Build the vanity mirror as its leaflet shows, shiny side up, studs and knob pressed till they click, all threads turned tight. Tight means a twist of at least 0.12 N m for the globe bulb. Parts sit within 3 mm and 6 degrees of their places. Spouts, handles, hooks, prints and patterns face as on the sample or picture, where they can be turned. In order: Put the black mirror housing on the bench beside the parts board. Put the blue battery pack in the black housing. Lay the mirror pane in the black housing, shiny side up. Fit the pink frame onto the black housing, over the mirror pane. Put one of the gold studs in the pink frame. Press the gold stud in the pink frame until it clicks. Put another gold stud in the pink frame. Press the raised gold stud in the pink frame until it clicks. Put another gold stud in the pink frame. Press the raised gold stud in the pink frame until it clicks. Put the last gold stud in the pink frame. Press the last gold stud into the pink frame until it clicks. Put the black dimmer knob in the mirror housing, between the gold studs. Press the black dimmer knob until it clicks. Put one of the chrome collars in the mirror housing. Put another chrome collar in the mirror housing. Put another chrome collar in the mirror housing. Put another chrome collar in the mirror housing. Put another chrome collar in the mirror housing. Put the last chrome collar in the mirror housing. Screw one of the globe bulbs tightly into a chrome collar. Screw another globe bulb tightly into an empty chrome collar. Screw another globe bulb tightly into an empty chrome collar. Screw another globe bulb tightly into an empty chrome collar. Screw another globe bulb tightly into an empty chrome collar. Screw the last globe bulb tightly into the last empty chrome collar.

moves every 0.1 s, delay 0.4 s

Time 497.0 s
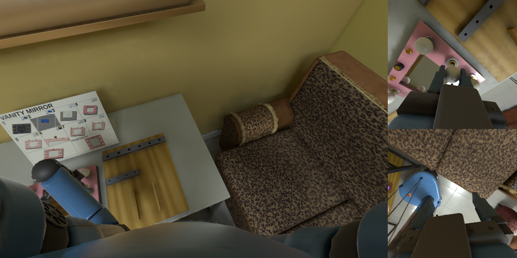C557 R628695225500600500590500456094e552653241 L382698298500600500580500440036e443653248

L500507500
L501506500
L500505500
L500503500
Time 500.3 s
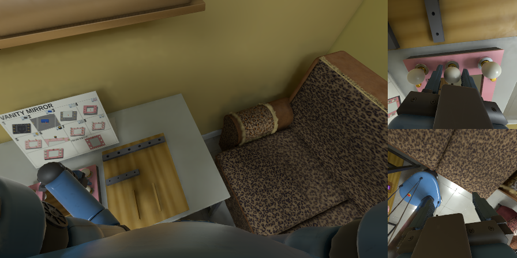C557 R628695225500600500590500456094e552653241 L382704298500600500526500404047e444653248

L500500500500450500500
L500499500500450500500
L500499500500449500500
L500500500500449500500
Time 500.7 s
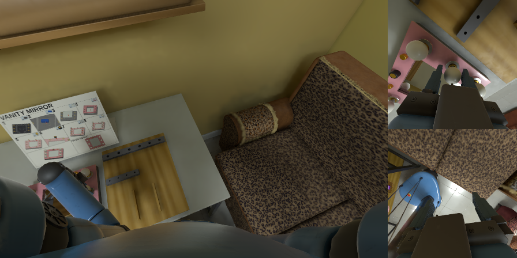C557 R628695225500600500590500456094e552653241 L382704298499600500587501450047e444653248

L500500499500449500500
L500500500500449500500
L500500500500450500500
L500500500500450500500
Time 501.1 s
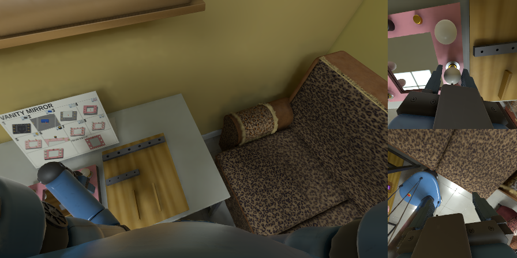C557 R628695225500600500590500456094e552653241 L382704298499600500597501525047e444653248

L500500500500449500500
L500500500500449500500
L500499500500450500500
L500499500500449500500
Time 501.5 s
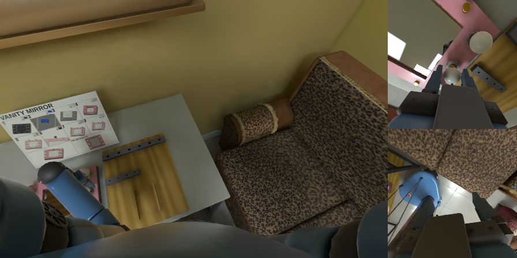C557 R628695225500600500590500456094e552653241 L382704298500600499552501585047e444653248

L500500500500449500500
L500500500500450500500
L500500500500450500500
L500500500500449500500
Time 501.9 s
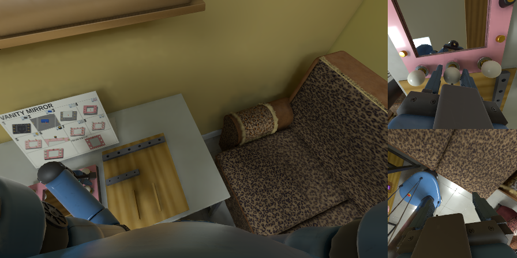C557 R628695225500600500590500456094e552653241 L382704298500600499477501597047e444653248

L500500500500449500500
L500499500500449501500
L500499500500449501500
L500500500500449500500
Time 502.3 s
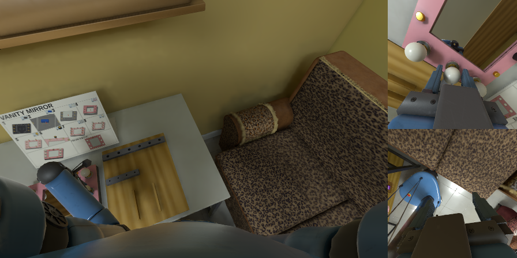C557 R628695225500600500590500456094e552653241 L382705298501600500416501554047e444653248

L500500500500451500494
L500500500500459500500
L500500500500470500500
L500500500500484500500
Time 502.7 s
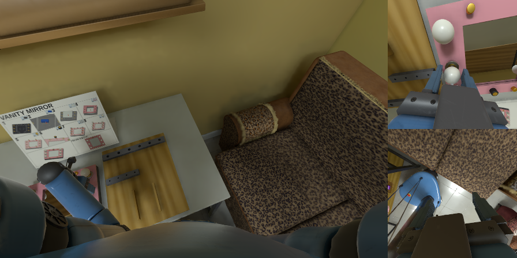C557 R628695225500600500590500456094e552653241 L382704298500600500402500479047e444653248

L500500500500494500494
L500500500500499500500
L500500500500501500494
hold
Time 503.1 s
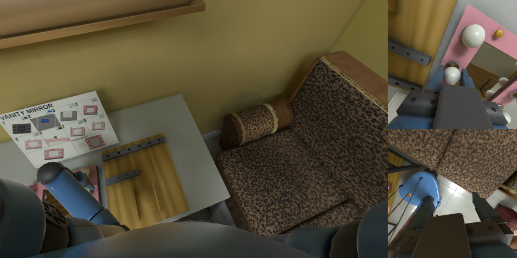C557 R628695225500600500590500456094e552653241 L382704298500600500422500437041e444653248

L500500500500500500494
hold
hold
L500500499500512500500
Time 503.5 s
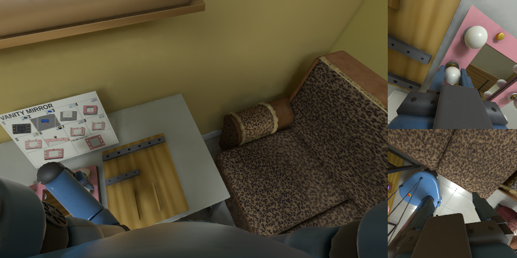C557 R628695225500600500590500456094e552653241 L382704298500600500422500437037e444653248

L500500499500525500500
L500500499500537500500
L500500500500546500500
L500500500500550500500
L500500499500551500500
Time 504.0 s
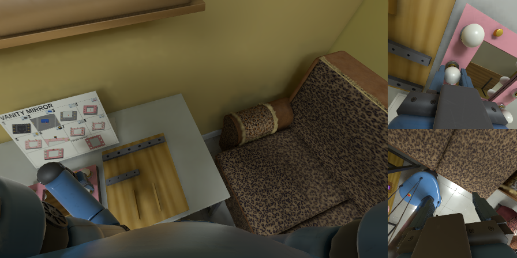C557 R628695225500600500590500456094e552653241 L382704298500600500412500452036e444653248

L500500499500551500500
L499500499500551500500
L499500499500551500500
L499500499500551500500
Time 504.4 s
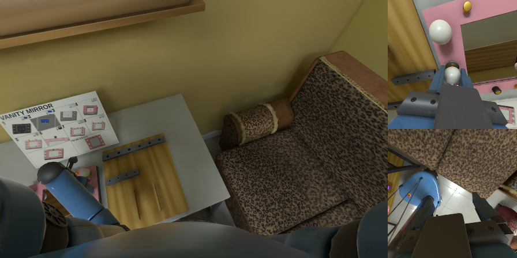C557 R628695225500600500590500456094e552653241 L382704298500600500403500523036e444653248

L499500500500551500500
L499500500500551500500
L499500500500551500500
L499500500500550500500
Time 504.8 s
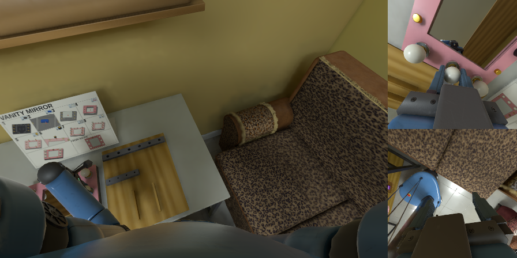C557 R628695225500600500590500456094e552653241 L382705298500600500447500585036e444653248

L499500500500550500500
L499500500500551500500
L499500500500551500500
L499500500500551500500
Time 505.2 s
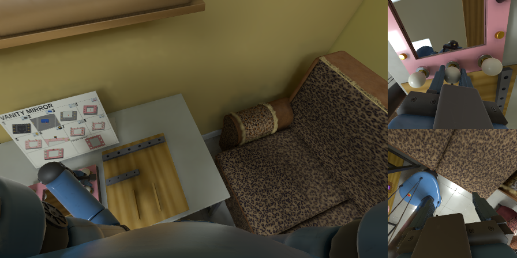C557 R628695225500600500590500456094e552653241 L382705298500600500512500599036e444653248

L499500500500551500500
L499500500500551500500
L499500501500550500500
L499500501500550500500
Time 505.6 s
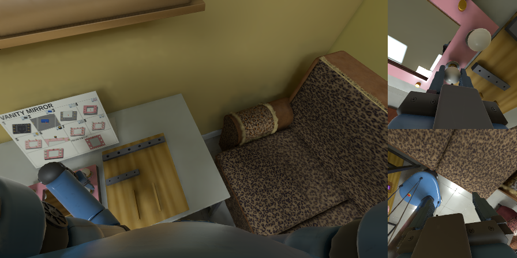C557 R628695225500600500590500456094e552653241 L382705298500600500584500554036e444653248

L499500501500551500500
L499500501500551500500
L500500501500551500500
L500500501500551500500
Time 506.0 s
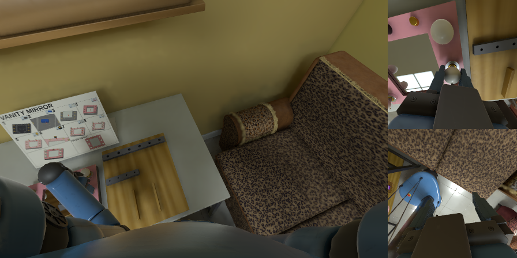C557 R628695225500600500590500456094e552653241 L382705298500600500599500490036e444653248

L500500500500551500500
L500500500500551500500
L500500500500551500500
L500500500500549500511
